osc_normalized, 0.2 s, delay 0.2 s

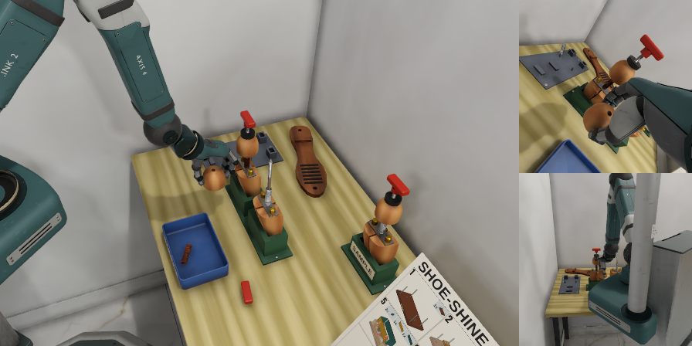R 460 -206 931, 2 1 -100, 86 -51 1, 48, tips 15 14 124, 22 77 126, 4 77 125. Base. Camera -188 -633 1687, 65 31 -69, 46 -89 4

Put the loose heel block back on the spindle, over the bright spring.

[0.013, -0.186, 0.261, 0.002, 0.007, -0.075, 0.31, 0.000, 0.000, 0.000, 0.000, 0.000, 0.000, 0.000, 0.000, 0.000, 0.000, 0.000, 0.000]
